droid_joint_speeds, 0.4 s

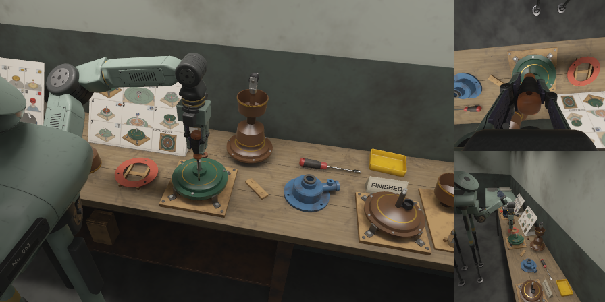R joints -22 117 70 106 59 100 -87, 554 -265 262, 1 0 -100, 8 100 0, 30. Torso joints 595. Base. Camera -224 -529 934, 74 16 -65, 22 -98 1

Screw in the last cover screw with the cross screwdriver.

[-0.05, -0.08, -0.14, 0.16, -0.01, 0.06, -1.93, 0.82, -0.002, 0.000, 0.000, 0.000]
